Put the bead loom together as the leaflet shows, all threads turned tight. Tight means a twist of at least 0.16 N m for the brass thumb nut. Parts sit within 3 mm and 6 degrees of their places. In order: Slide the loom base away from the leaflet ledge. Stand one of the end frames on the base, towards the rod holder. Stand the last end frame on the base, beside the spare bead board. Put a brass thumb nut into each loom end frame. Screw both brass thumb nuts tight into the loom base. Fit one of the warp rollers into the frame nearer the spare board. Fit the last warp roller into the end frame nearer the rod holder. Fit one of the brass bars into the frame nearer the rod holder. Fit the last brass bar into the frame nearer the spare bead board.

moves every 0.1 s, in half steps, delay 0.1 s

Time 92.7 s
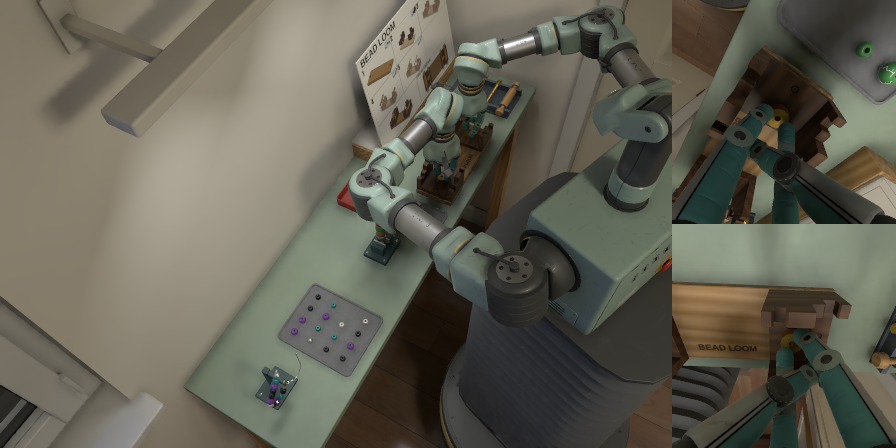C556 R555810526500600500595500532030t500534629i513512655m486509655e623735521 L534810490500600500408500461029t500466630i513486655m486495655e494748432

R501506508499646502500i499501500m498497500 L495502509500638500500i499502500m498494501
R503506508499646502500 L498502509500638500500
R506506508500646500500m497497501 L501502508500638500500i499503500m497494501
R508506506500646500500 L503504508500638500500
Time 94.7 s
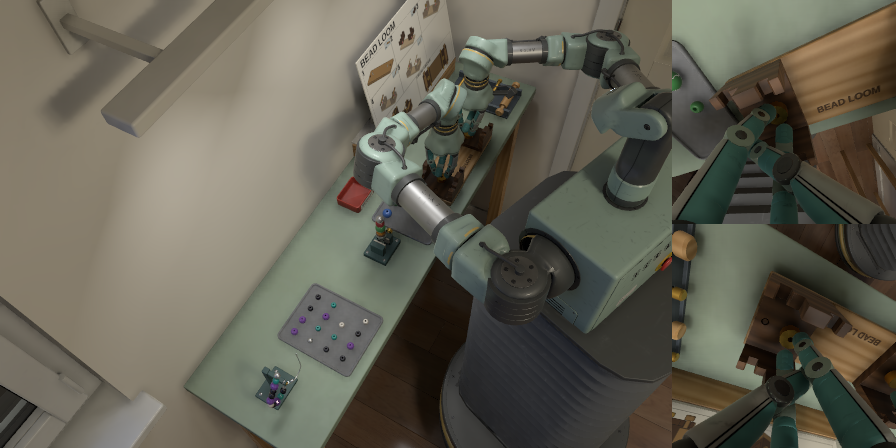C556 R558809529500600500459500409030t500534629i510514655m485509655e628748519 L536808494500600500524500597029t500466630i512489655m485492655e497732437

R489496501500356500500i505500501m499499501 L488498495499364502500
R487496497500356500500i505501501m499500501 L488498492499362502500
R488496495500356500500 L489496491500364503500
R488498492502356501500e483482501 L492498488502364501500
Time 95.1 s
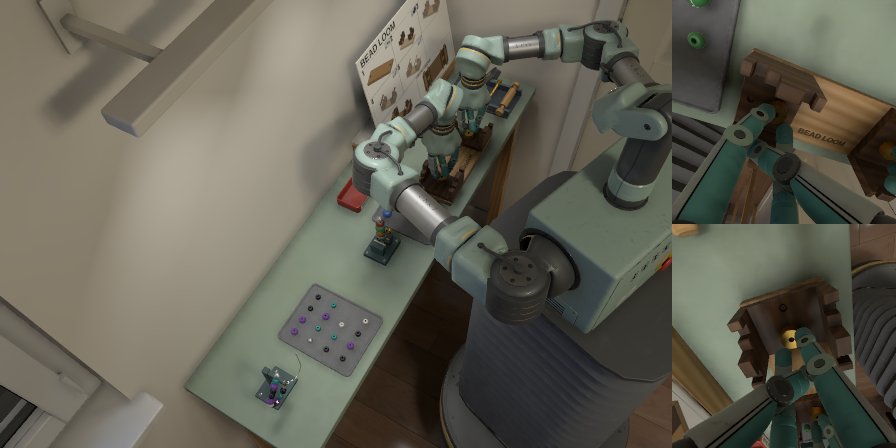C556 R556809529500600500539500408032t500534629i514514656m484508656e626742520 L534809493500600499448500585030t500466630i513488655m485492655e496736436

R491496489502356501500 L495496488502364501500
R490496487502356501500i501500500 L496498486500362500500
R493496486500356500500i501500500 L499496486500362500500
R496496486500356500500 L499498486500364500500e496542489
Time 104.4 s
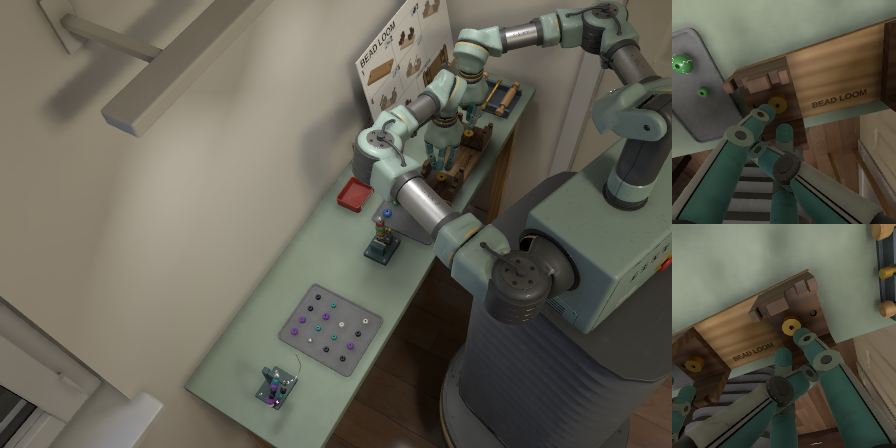C556 R554799526500600500599500512030t500534629i513512655m485508656e624730521 L535799493500600499533501594029t500466630i512488655m485492655e496725437

R475470449500414500500 L455452414500528500500
R471480441501402498500 L447470399500530500500
R471488441500406500500 L446490396500530500500
R476498448500418500500 L453506407500528500500
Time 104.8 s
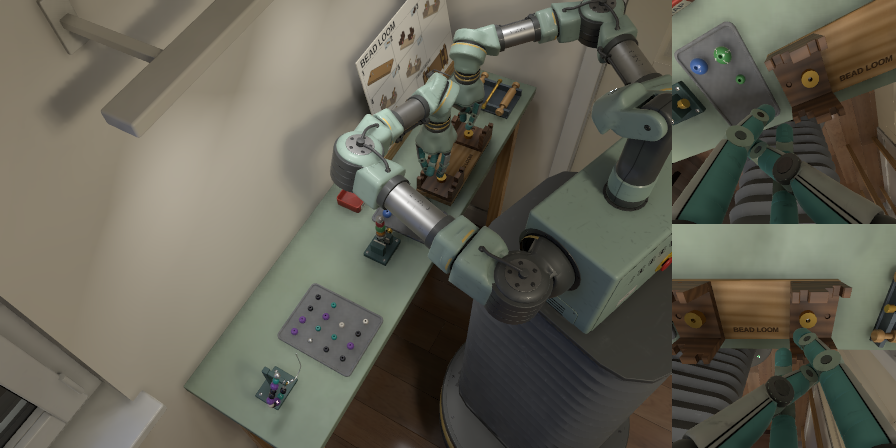C556 R550796518500600500580500560030t500534629i513512655m485508656e620725520 L527793479499600500548500588029t500466630i512488655m485492655e484719425

R483504464500438500500 L468516433500522500500
R493510478500458500500 L483522459498516499500
R498508490500476500500 L493518481
hold
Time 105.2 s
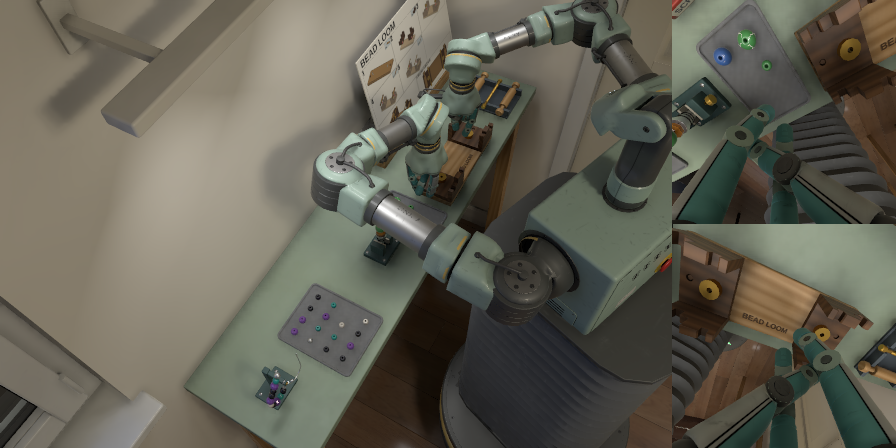C556 R548797513500600500559500581030t500534629i513512655m485508656e617725519 L523797470500600500558500582029t500466630i512488655m485492655e478720419

hold
hold
hold
Lt500505504i504498501m497498500
L501498498t500530519i518491502m483490501
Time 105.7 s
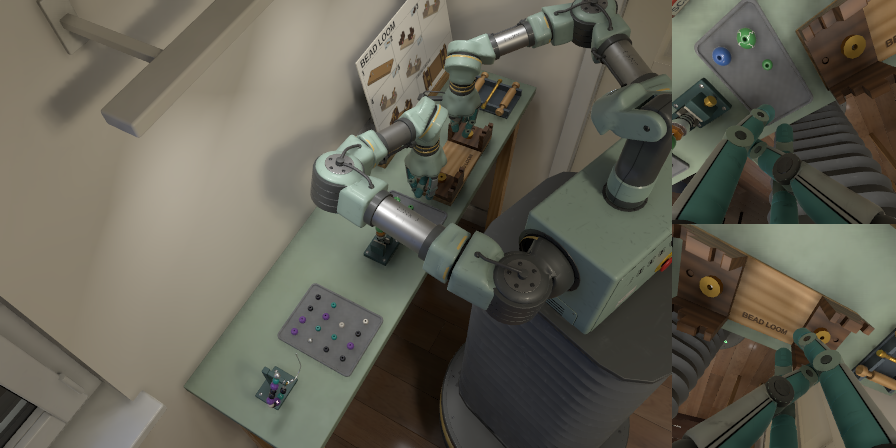C556 R548797513500600500558500582030t500534629i513512655m485508656e617725519 L523797470500600499558501582029t500467630i513488655m485492655e478721418

Lt500562526i539481499m463478499
Lt500588518i551475493m453472494
Lt500587500i544478490m458475490
hold
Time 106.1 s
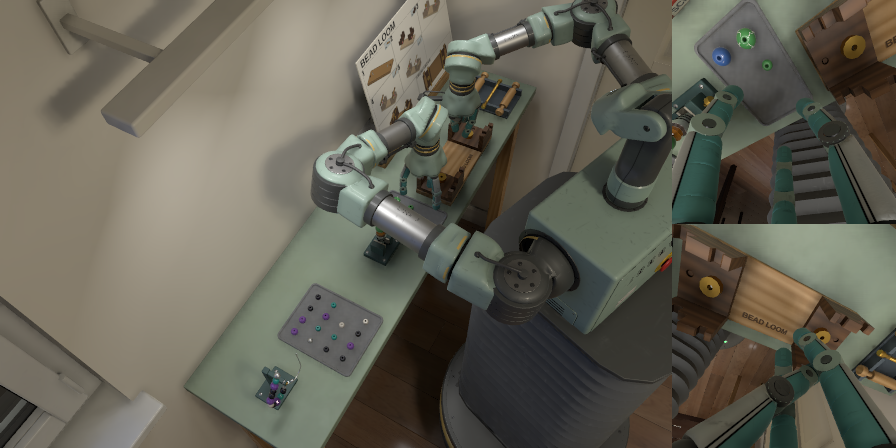C556 R548797513500600500558500582030t500534629i513512655m485508656e617725519 L523797470500600499558501582109t500552656i558465652m442467653e478721419

Lt500530491
hold
hold
Rt500495505i503502501m497502501
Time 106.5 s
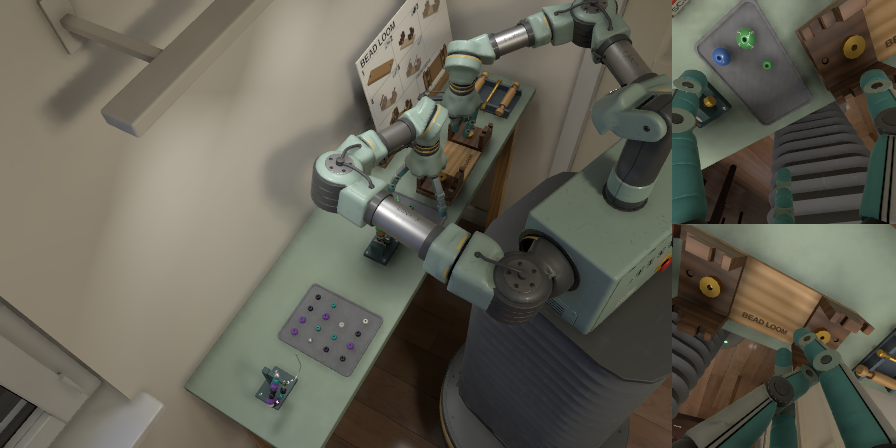C556 R548797513500600500558500582030t500534629i513512655m485508656e617725519 L523797470500600499558501582142t500582647i571459647m429459647e478721419

Rt500470520i518509502m483510502
Rt500438527i539519499m463522499
Rt500412518i548523494m456526494
Rt500413499i544522489m458525489
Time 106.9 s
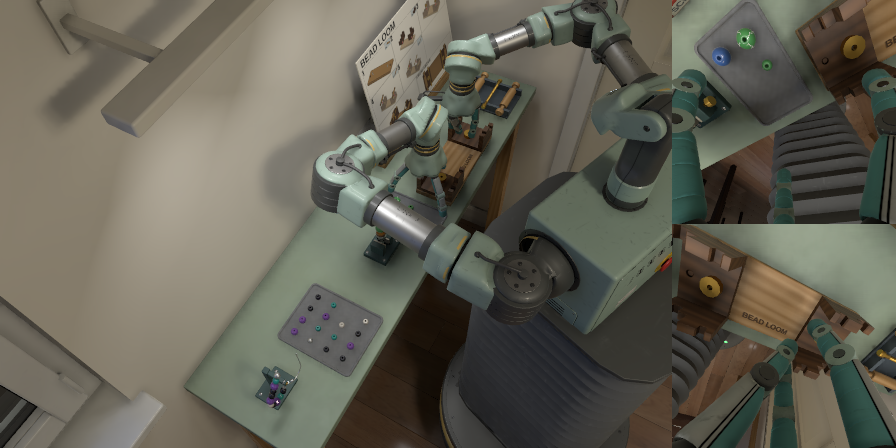C556 R548797513500600500558500582066t500479656i543527656m456525657e617725519 L523797470500600499558501582142t500582647i571459647m429459647e478721419

Rt500440491
hold
Rt500489494
Rt500495498i502501499
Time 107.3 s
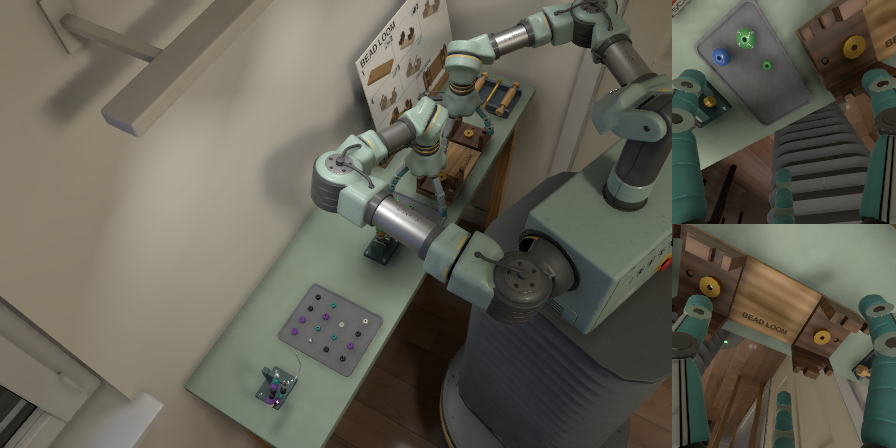C556 R548797513500600500558500582142t500420648i570541647m429541647e617725519 L523797470500600499558501582142t500582647i571459647m429459647e478721419

R500516494 L501518498
R498552490500498500500t500499500 L503552503500498500500
R498576487500496500500t500501500 L503576503500496500500
R498578490 L503578503
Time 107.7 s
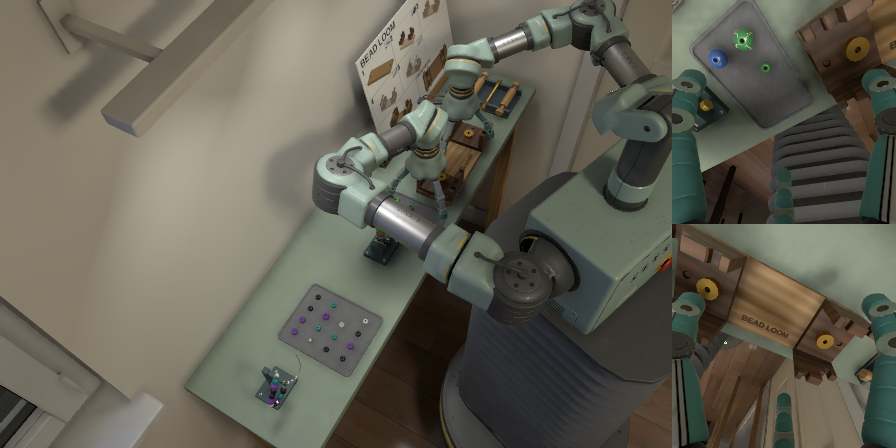C556 R547804512500600500557500582142t500418647i571541646m429541647e616729519 L523804470500600499557501582142t500582647i571459647m429459647e479725420

R501562496 L500562500
R504548501 L500548494
R506540505 L496540489
R508540509 L495540485
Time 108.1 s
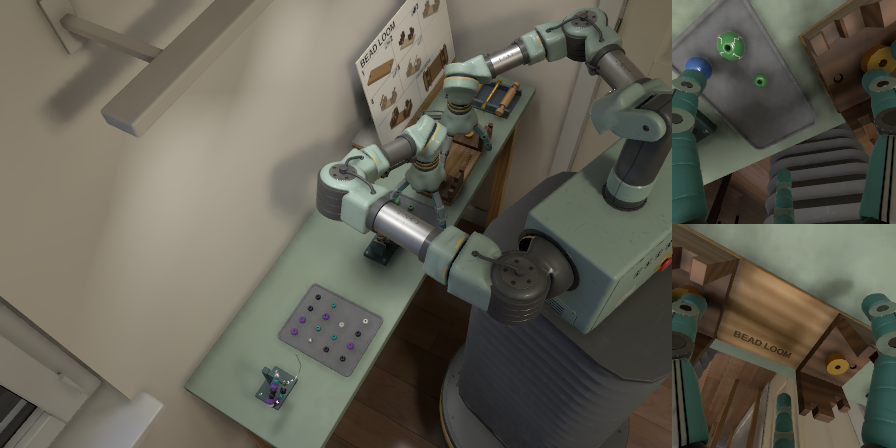C556 R547813512500600499556500583142t500417646i571541646m429541647e615735519 L523813471500600500556500583142t500583646i571459647m429459647e479732420

R511538509500498500500 L492540482499496502500
R511534509503492497500 L490536487496492502500t500496502
R510530503504488495500t500506502 L491530492492488503500t500492503
R511524496506484492500t500509504 L490524502488486505500t500489505
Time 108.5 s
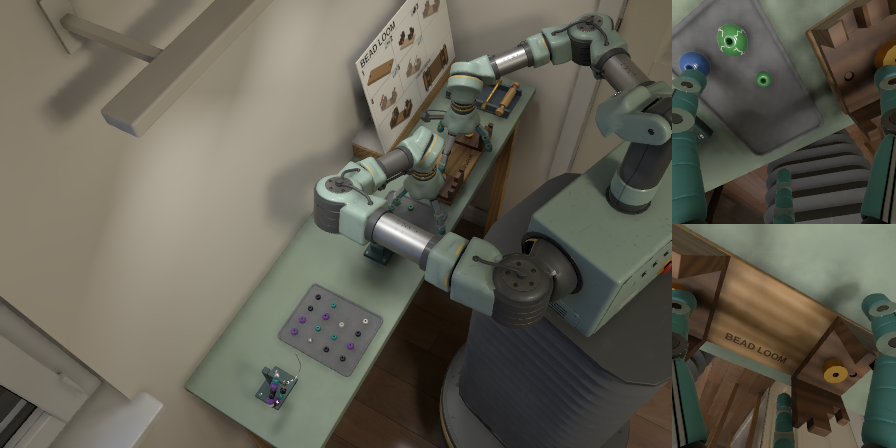C556 R548815514496600497554505584142t500410643i571541646m428541646e618737519 L522815469503600505554494584142t500591643i571459647m429459647e476735416

R512522489508482491500t500511505 L491520508486482507500t500486506
R510522482508480491500t500513506m501500500 L492520512485480508500t500484507
R508522481508482491500t500514506 L492522512485480508500t500484506
Rt500515506m501500500 L492522509t500484506
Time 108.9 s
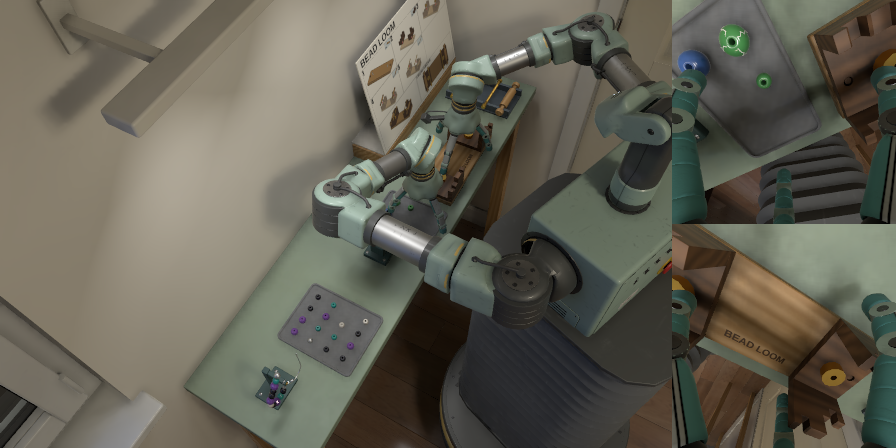C556 R548815513495600496549506587142t500413645i571541646m429541646e618737519 L523815470504600507550492586142t500587645i571459647m429459647e476736416

Rt500514505 Lt500484506
Rt500514505 Lt500485505
Rt500514505 Lt500485505
Rt500514505 Lt500485505
R513524490t500515505 L487524502t500485505
R512514492510494488500 L489514501482490511500t500485505
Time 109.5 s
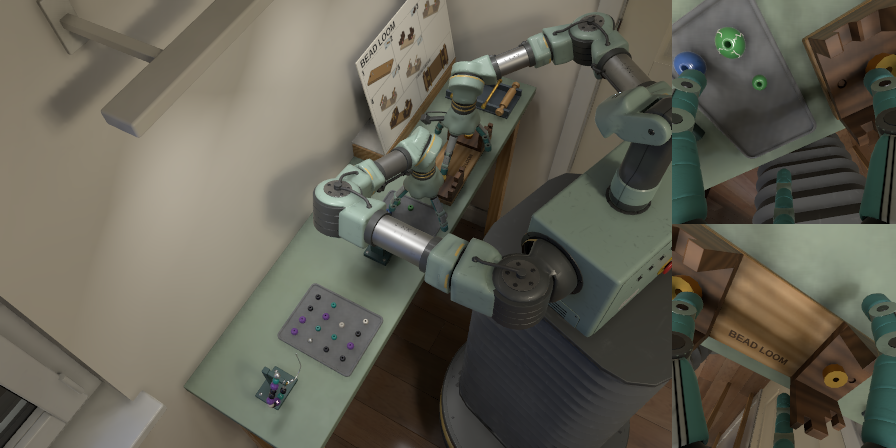C556 R548815513495600496548506587142t500416646i571541646m429541646e618737519 L523815470505600507550491586142t500583646i571459647m429459647e476736416

R509502492510498488500t500516505 L492502501482494511500
R505488491510502488500 L494488500482498511500t500485505
R502476491511504491500 L499476502484502510500t500485505
R497474495508508494500 L503474500488506508500t500486504
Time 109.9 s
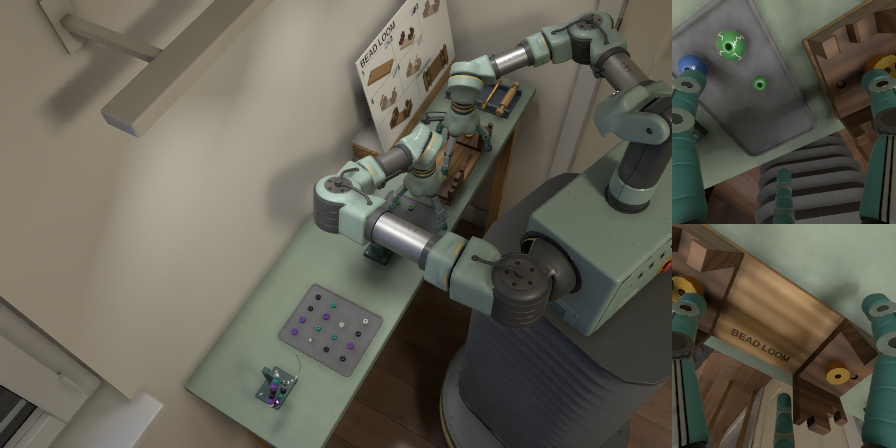C556 R548814512498600496550504586142t500421648i571541646m429541646e617735519 L522813471503600504551495586142t500580648i571459647m429459647e478733418

R495476496507512495500 L510478495492510506500t500491502
R494486495504510498500t500492497 L508486497496510505500t500508497
R497498495t500488496 L507500495t500513496
R501514498t500489496 L502516494
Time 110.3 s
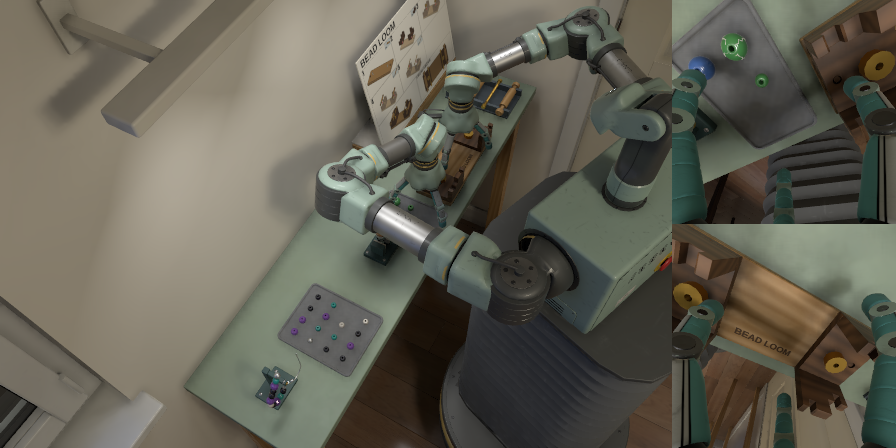C556 R547811512499600499555501583142t500427649i571541646m429541646e615733519 L523811471500600500556500583142t500573649i571459647m429459647e479730420

R505528504t500494498 L498528490t500506498
R507536511 L493536486
R508538512 L490540484
R509536511501496498500 L490540487497496500500
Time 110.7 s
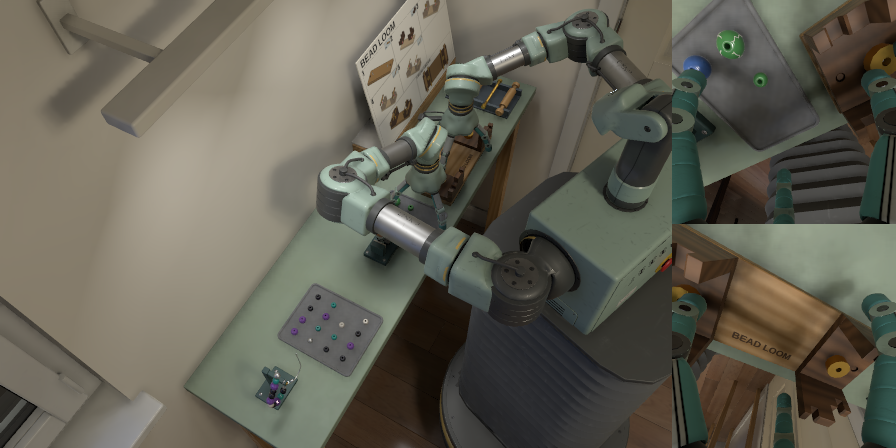C556 R548814512498600499555502583142t500416646i571541646m429541646e616736519 L523813470500600502556498583142t500584646i571459647m429459647e478733418

R510532506504492495500 L489534491493490502500
R510528501505488494500t500506503 L491528498489486504500t500493503
R511524493506484492500t500509504 L490524505488482505500t500490505
R510522485508482491500t500511505 L491522511486480507500t500487506
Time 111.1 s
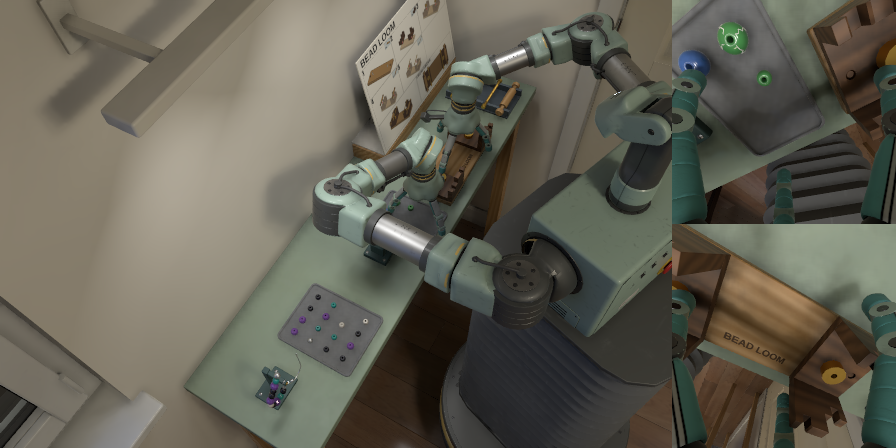C556 R548815514496600497553505585142t500410643i571541646m429541646e618737519 L522815468503600505554494584142t500590643i571459647m429459647e476735415

R510522479508480491500t500513506 L491520516487478510500t500486506
Rt500514506 Lt500485506
Rt500514505 Lt500485505
Rt500514505 L485524511484482510500t500486505
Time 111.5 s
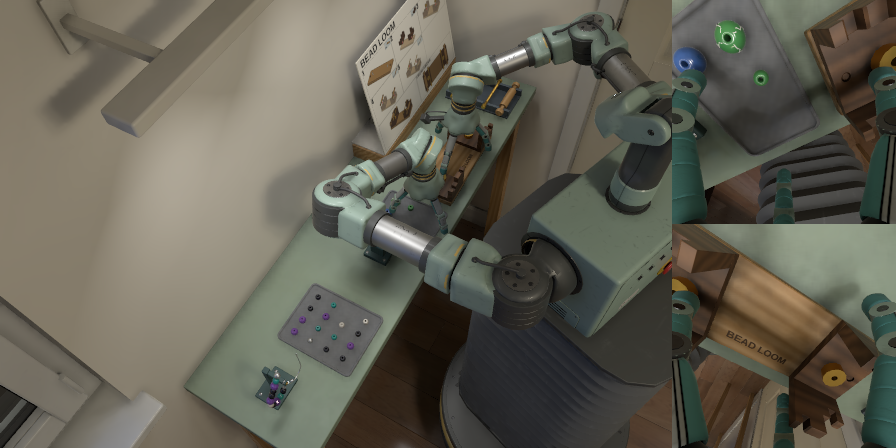C556 R548815513495600497549505587142t500414645i571541646m429541646e618737519 L523815469504600507551492586142t500585645i571459647m429459647e476736416

Rt500514505
Rt500514505 Lt500487504
Rt500515505
R512520492509492489500 L482520506482486511500
R511510493509496489500t500516505 L483510504482488511500
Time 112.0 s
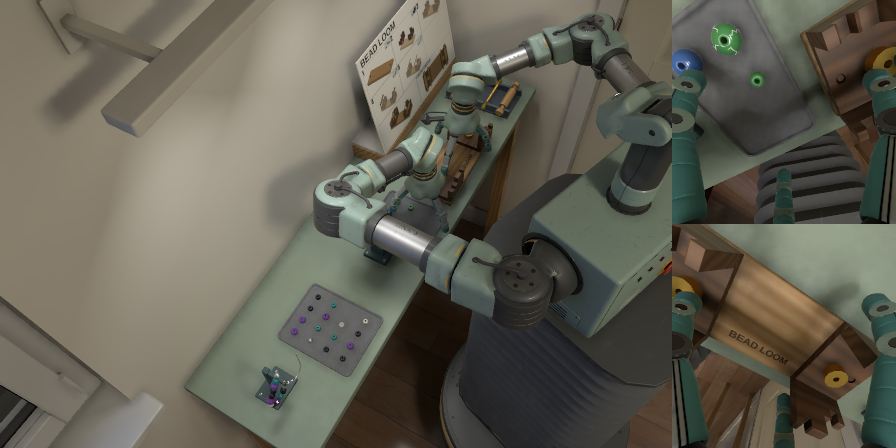C556 R548815512495600496548506587142t500415645i571541646m429541646e618737519 L524815470505600507551491586142t500583646i571459647m429459647e476736416

R508496494509500489500t500516505 L488496505482492511500t500488504
R504480493509504489500t500516505 L492480506485496511500t500487504
R500470494508504491500 L496470505487498510500
R498464499508506494500 L501466496489500507500t500491503
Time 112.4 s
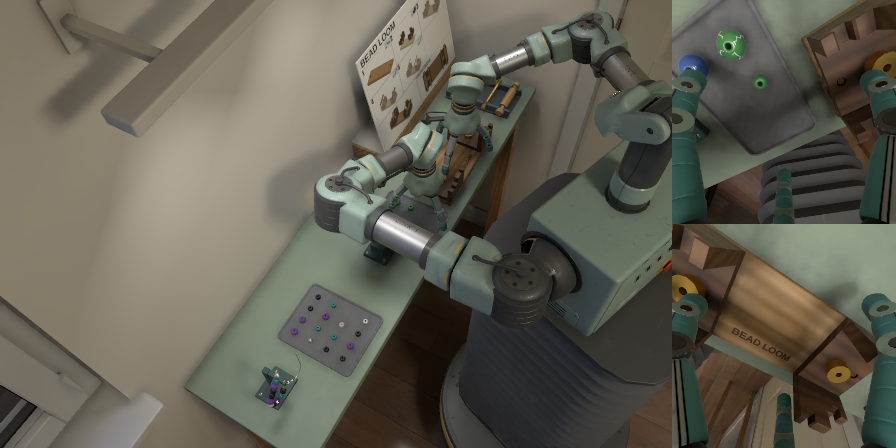C556 R548813512498600497551504586142t500425649i571541646m429541646e617735519 L522813471502600503552496585142t500576649i571459647m429459647e478732418

R501456498t500495498 L504456493t500505499
R504450498t500488496 L502450491497500503500t500510497
R506438502t500488496 L507438498t500510497
R511424512503502497500t500493498 L511426512t500506498
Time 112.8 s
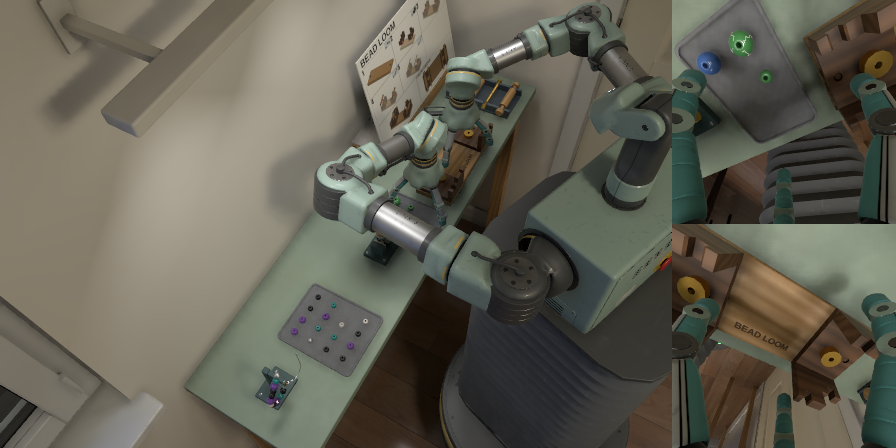C556 R548806512500600500553500585142t500423648i571541646m429541646e617729520 L522806470500600500553500585142t500578648i571459647m429459647e478726419

R524422539505502497500 L526426541500502500500
R545430573507504495500 L548438576500504500500
R565450606508504494500e550470506 L571458605500506500500
R575470625508506494500 L585480622500506500500
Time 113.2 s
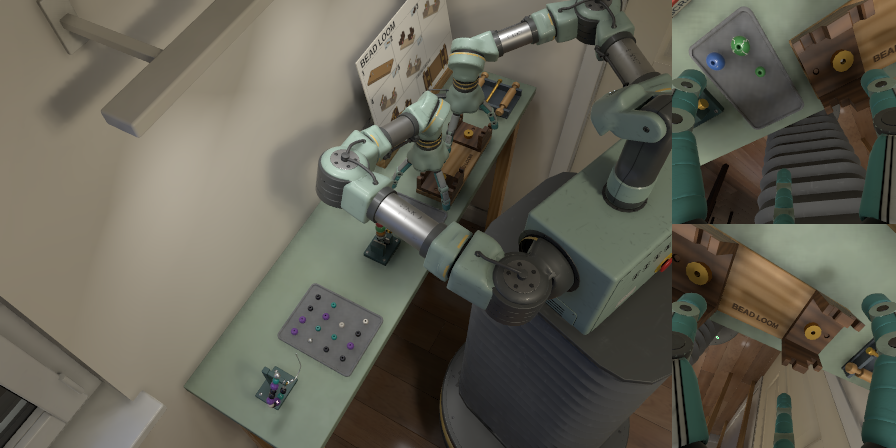C556 R552794520502600503554497584142t500418647i571541646m429541646e623721520 L527795478500600500554500584142t500582647i571459647m429459647e486720427

R578492627508506494500 L583500624500506500500
R573510621510506495500 L579520617
R559524598510504495500 L563534593503504500500
R538534564508504497500 L542542559503504500500
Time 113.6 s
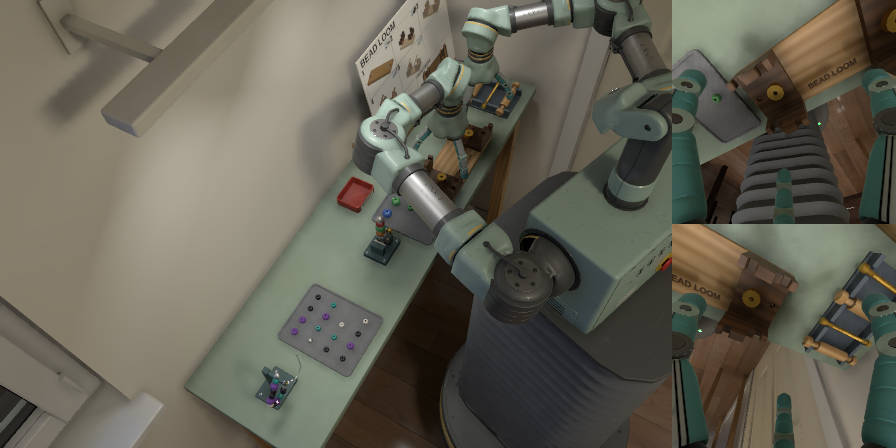C556 R565793541505600507556492582142t500418647i571541646m429541646e630721521 L541795499500600498556501583142t500582647i571459647m429459647e506723443

R520532533505502497500 L519536530
R508520509 L505522510
L500508500
hold
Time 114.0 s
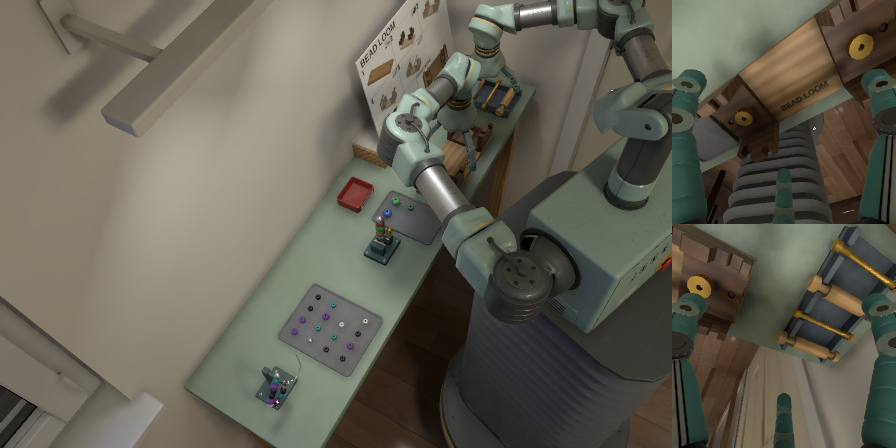C556 R569799548507599509557488581142t500418647i571541646m429541646e631723521 L545801505500600499558501582142t500582647i571459647m429459647e510727445

R501498496
hold
hold
hold
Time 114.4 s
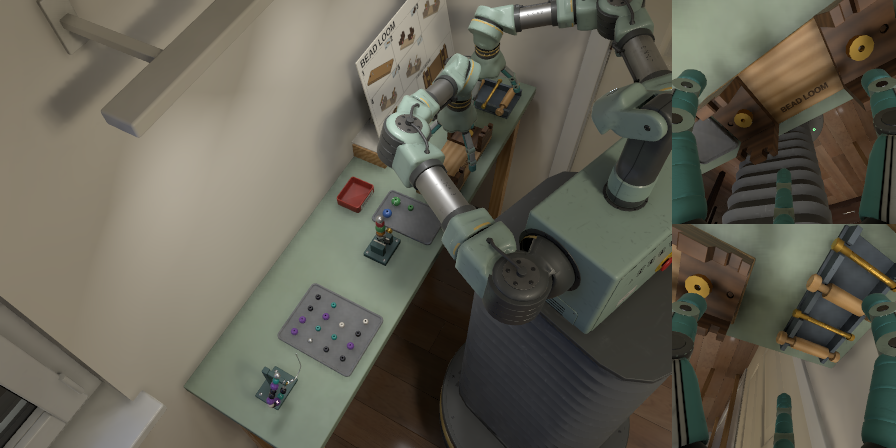C556 R569799548507599510557488581142t500418647i571541646m429541646e631723521 L545801505500600500558500582142t500582647i571459647m429459647e510727445

hold
hold
L500498494
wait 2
L500498497
hold
R498500496 L500500497
R497518495500498500500 L500516500500498500500
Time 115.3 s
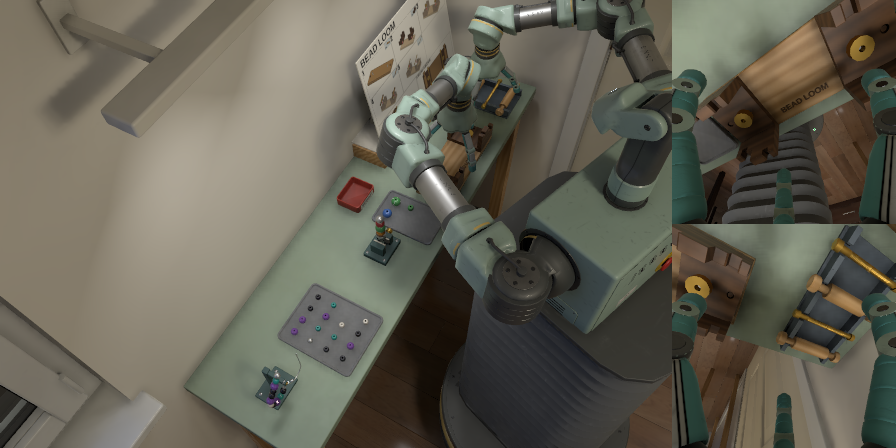C556 R569799548507599510557488581142t500418647i571541646m429541646e631723521 L545802505500600500557500582142t500582647i571459647m429459647e510727445

R495540490 L500536506
R495554490500496500500 L500550506500496500500
R498556493 L500554503
R500548497 L498548496
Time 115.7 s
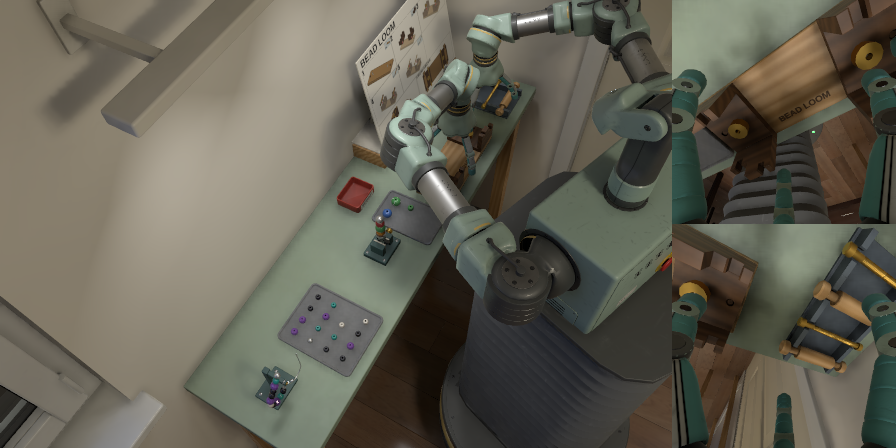C556 R568807547507599510556488582142t500418647i571541646m429541646e629728521 L545809506500600499556501583142t500582647i571459647m429459647e512732446

R503542500 L497542492
R506540502 L495538485
R508540506 L492540482
R510540506503496497500 L490538484499496502500
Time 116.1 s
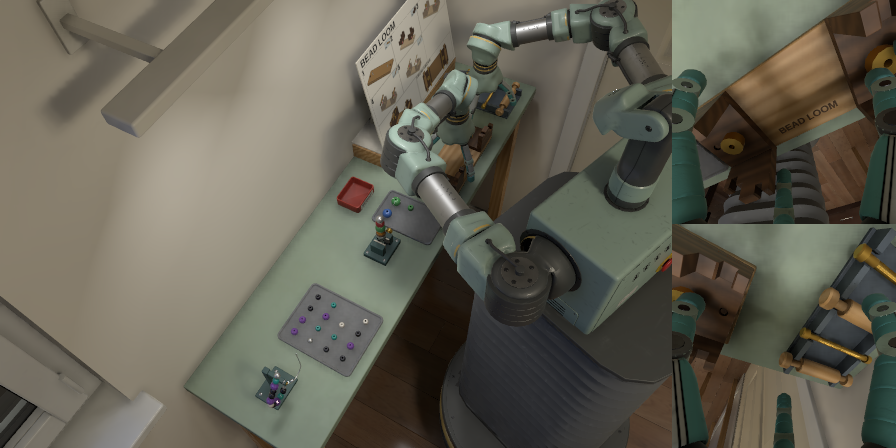C556 R569811548504600508556491583142t500416646i571541646m429541646e630731521 L544814505501600502556498583142t500587645i571459647m429459647e510736445

R512538505504490495500 L489532488495492503500t500494503
R511534499506486492500t500505502 L490526497490486505500t500490504
R512530492508482491500t500507503 L489522504489482507500t500487505
R511528483509482489500t500509503 L489522509488480508500t500485506
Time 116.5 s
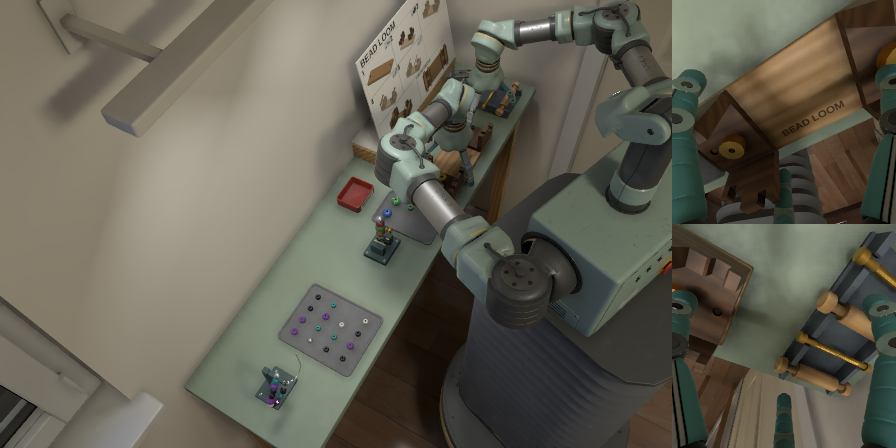C556 R569812549501600506552494585142t500413644i571541646m429541646e631733521 L544815504503600506552494585142t500590643i571459647m429459647e507737443

R510528479510482488500t500510504 L492522509486482507500t500485506
R507528482510486488500t500510504 L496522505485486508500t500484506
Rt500510504 Lt500482506
Rt500511504 Lt500481507
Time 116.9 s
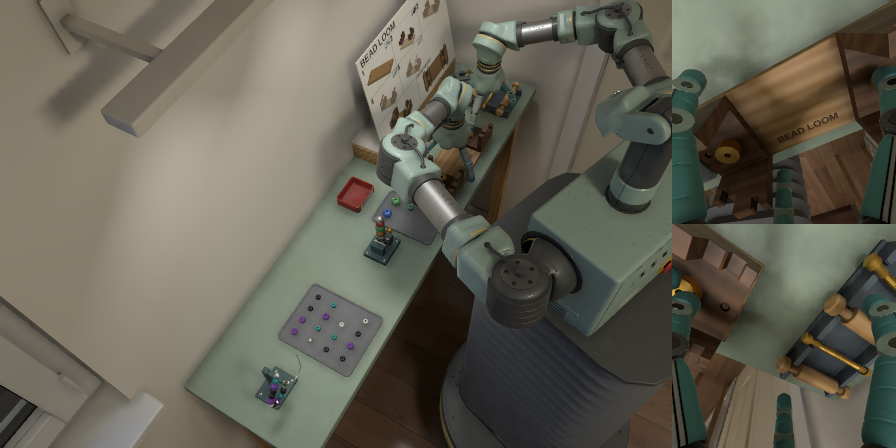C556 R569812547500600506547495588142t500415645i571541646m429541646e632732522 L543815507503600506546493588142t500588644i571459647m429459647e509738444

Rt500511505 Lt500480507
Rt500511505 L494522492t500480507
Rt500512505 Lt500479507
R511522493 L494516492485498508500t500478507
R510512495512500486500t500512504 L495506490485502508500t500477507
R508498497512504486500t500513504 L498492490485506508500t500477507
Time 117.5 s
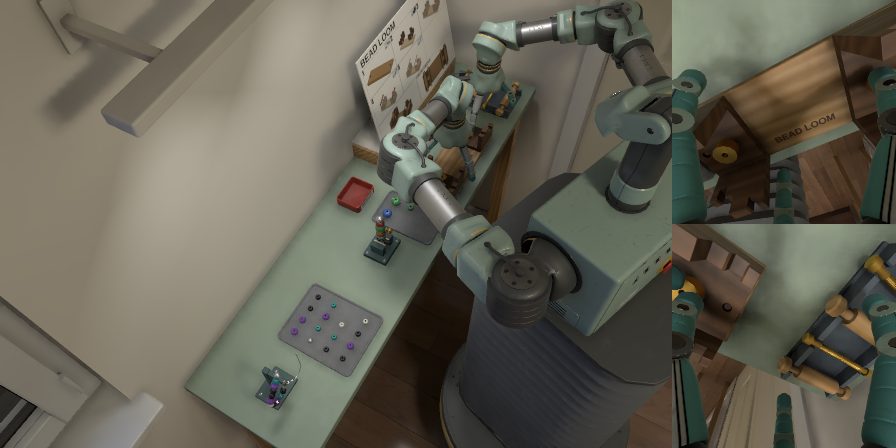C556 R569812547501600506548495588142t500416646i571541646m429541646e632732522 L543815507503600507547493588142t500586645i571459647m429459647e509738444

R504484495510506488500 L502478491485508508500t500477507
R498474496511508491500 L508472491486512507500t500478506
R495474496511512493500t500511504 L511476491489514507500
R491480495507512495500t500500501 L511480493495514503500t500509498
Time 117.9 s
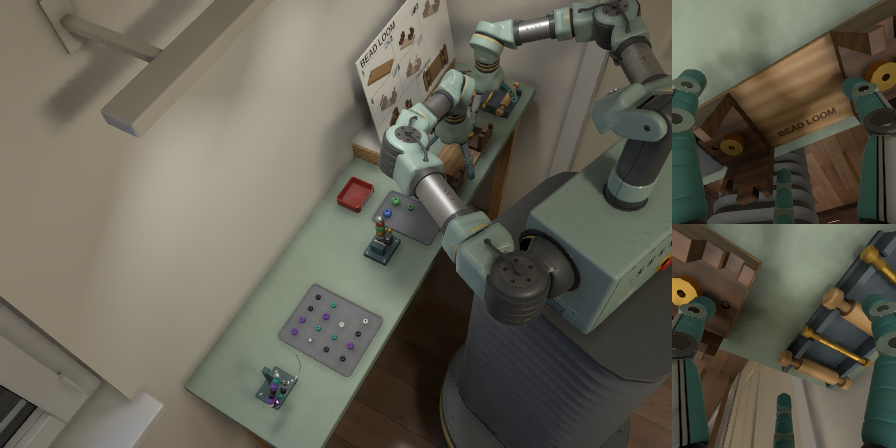C556 R569809547505600508552490585142t500428650i571541646m429541646e631729521 L544811507501600501552499585135t500563652i571459647m429459647e511734446

R494492495504510498500t500492497 L505492494499510502500t500517496
R497506497t500491496 L501508493t500517495
R502522501t500493497 L497522492
R505532507 L495534488t500504498e498532496
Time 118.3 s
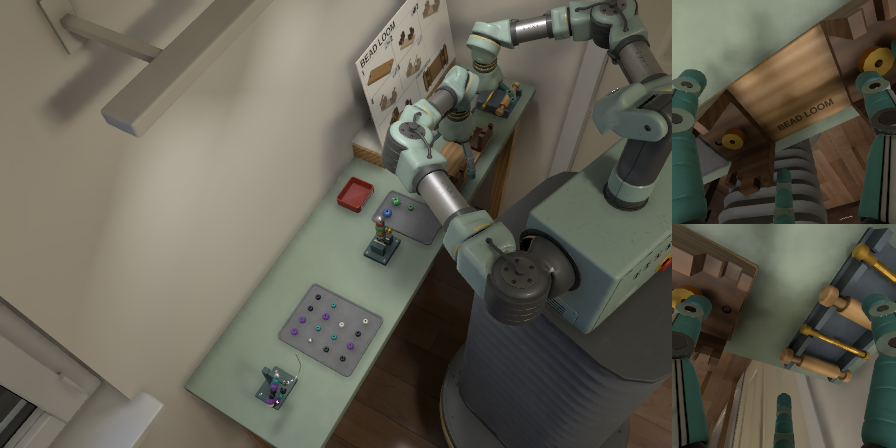C556 R568810547506599510556488582142t500420647i571541646m429541646e629730521 L545812506500600500556500583142t500580647i571459647m429459647e512734446

R508538509 L492538485e497536497
R511540509501498498500 L489540482499498502500e497536497
R510538506503492497500 L488536487495494503500
R512536502505488494500t500504502 L488530492492488503500t500494503
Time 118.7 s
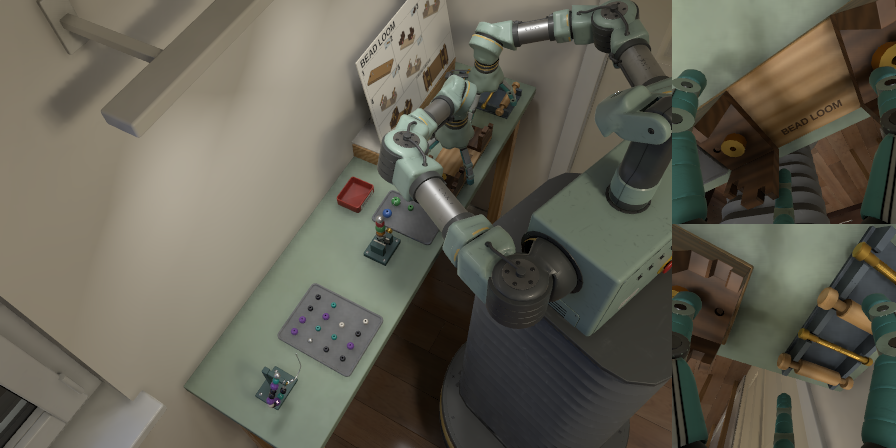C556 R569812549503600507555492583142t500413645i571541646m429541646e630732521 L544815504502600504555495583142t500590643i571459647m429459647e508738444

R511532496506484492500t500506503 L489524501489484504500t500490505
R512530489509482489500t500508503 L489522507489480507500t500488506
R510528482509482489500t500509504 L491522511488480508500t500486506
R508528481510484488500t500510504 L494522510487482510500t500486505
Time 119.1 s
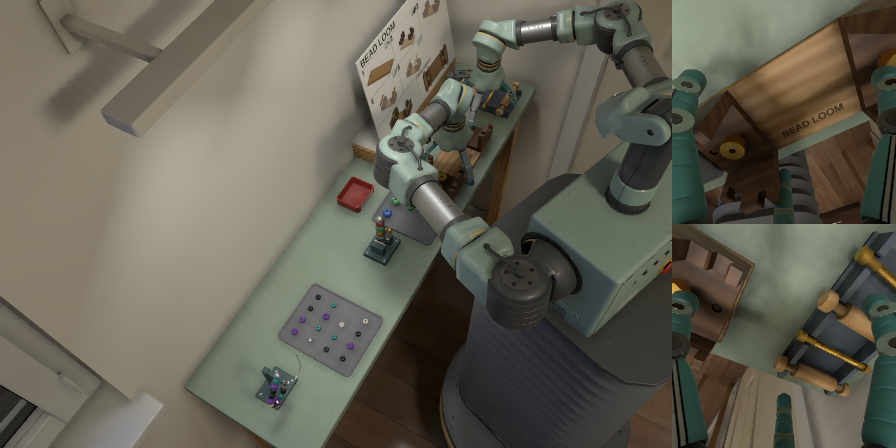C556 R570812548501600506549494587142t500414645i571541646m429541646e632733521 L543815505503600506549493587142t500588645i571459647m429459647e507738443

R507528485510488488500t500510504 L495522506485488508500t500486505
Lt500485505
Rt500510504 L494524498
Rt500510504 Lt500485505
